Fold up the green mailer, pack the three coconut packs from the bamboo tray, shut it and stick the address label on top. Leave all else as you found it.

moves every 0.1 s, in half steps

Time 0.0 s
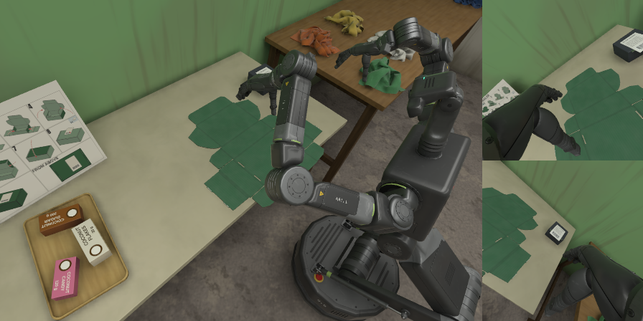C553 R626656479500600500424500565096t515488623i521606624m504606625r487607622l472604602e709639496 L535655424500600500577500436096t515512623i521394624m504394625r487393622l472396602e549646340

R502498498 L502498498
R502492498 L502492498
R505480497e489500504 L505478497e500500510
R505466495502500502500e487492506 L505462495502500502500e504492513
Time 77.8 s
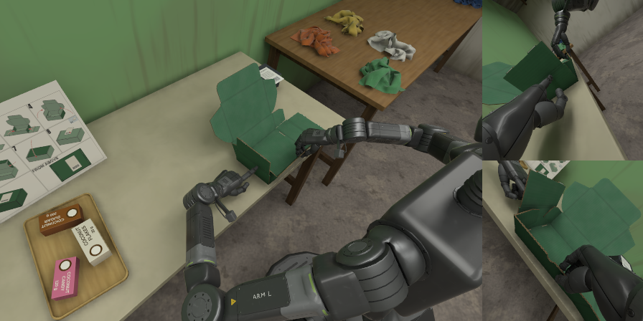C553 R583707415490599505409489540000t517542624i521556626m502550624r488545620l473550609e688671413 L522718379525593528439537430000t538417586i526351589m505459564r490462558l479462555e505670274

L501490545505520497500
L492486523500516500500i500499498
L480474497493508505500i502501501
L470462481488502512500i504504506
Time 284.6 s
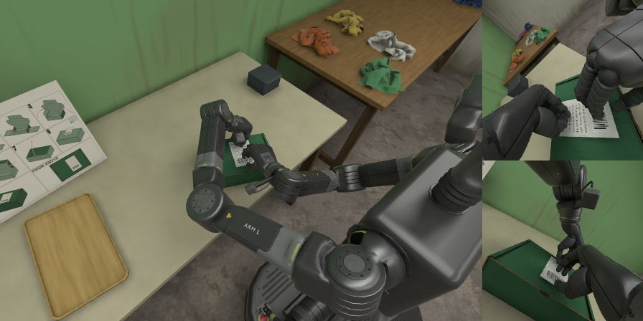C553 R529693394474585545469448580014t515532624i523562625m506561625r490540566l479539560e617694382 L523697416500600501422501438000t513460621i522453624m504452624r488450622l472412609e502654326

hold
Lm500497502
hold
R504494501e497494510 L499518496
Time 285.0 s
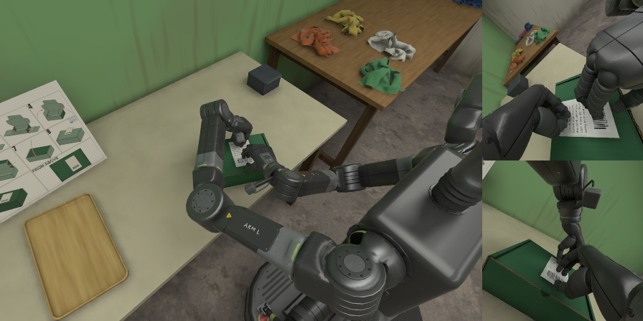C553 R529693393474585545469448580014t515532624i523562625m506561625r490540566l479539560e617695382 L523697416500600501422501438000t513460621i523453624m504452624r488450622l472412609e502654326

R513478494e495488518 L497514491
R524466491e496490516 L498510490i501495502
R534462491502500500500e504496513 L498508488498498500500m499499501
R548464493504498499500 L500506490t500497499i500499500m500501500
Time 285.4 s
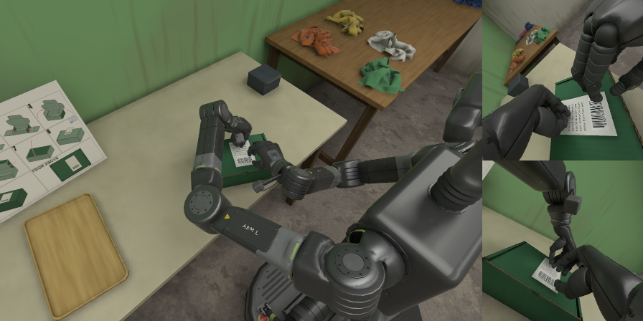C553 R535687392474585546469448579014t515532624i523562625m506561625r490540566l479539560e617693385 L522697414500600501422501437000t513459621i523450626m503450625r488450622l472412609e501654325

R565466498507498497500 L501506492t502482492i499509496m500505498l500501500
R577472501507496497500e545518507 L501506494498500502500t504469483i497518491m501509496
R583474502507496497500e556530488 Lt503473485i497515492m501508496l500501500
R583474502507496497500e560534475 Lt502484492i499509496m502506498l500501500
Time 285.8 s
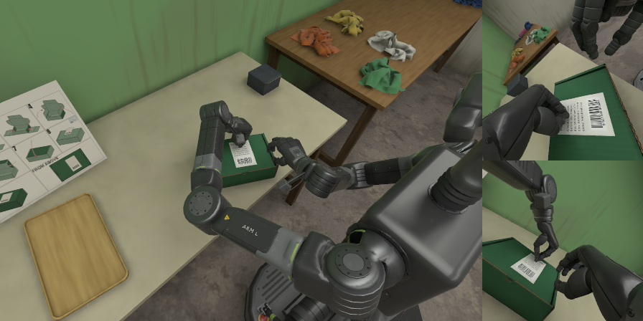C553 R551680392474583549465445576014t515532624i523562625m506561625r490540566l479539560e626697386 L522697414500600501422500437000t511452619i519453624m502450625r488450622l472413609e501654324

R580472504507496497500e561532471 Lt502493496i503505498m502504499
R568478504507496497500e551526473 Lt500501500i502500501m502502500
R538488502e528514486 Lt498510502i499494502m501500500l500499500
R512496500
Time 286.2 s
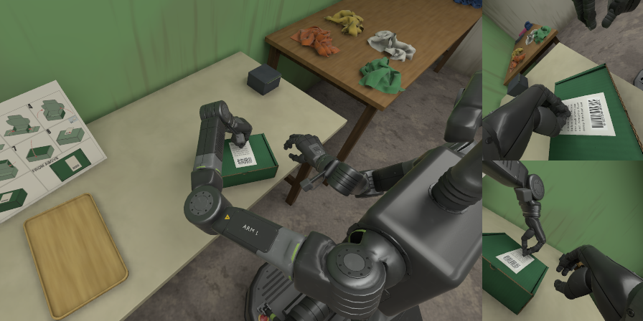C553 R562677393474582551462443573014t515532624i523562625m506561625r490540566l479539560e636702381 L522697414500600501422500437000t513455619i523451625m504451625r488450622l472413609e501654325

R500498500
Lm500499501
Lt498503501
Li500499501
R500498498 Lt500490497i499505499m500503499
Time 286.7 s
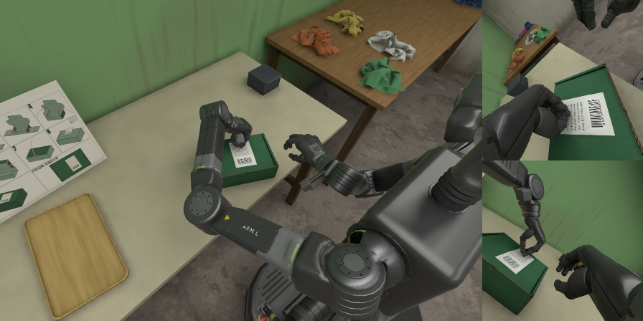C553 R562677393474582551463443573014t515532624i523562625m506561625r490540566l479539560e636702381 L522697414500600501422500437000t512460620i523451625m504451625r488450622l472413609e501654324

Lt502476488i498513494m500507496l500501500
Lt501478489m501507497
Lt500489494i497503498m501504498
Lt498501500i498496502m501502500
